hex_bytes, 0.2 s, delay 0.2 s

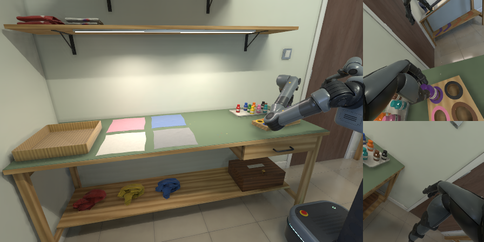R 1096 284 1331, 0 100 0, -17 0 98, 96, tips 17 -13 122, 29 106 123, 6 107 125, -18 107 121. L 765 378 1262, 0 100 0, -77 0 -64, 14, tips 17 -32 123, 25 -61 124, 6 -63 125, -14 -43 56. Base. Camera 489, -1 36 93, 100 2 0

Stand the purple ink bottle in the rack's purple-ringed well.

8008008008008008000008008008008008008008008008008008008007FC7F6815800800800FE7800800800800800800800800800800800800800800800
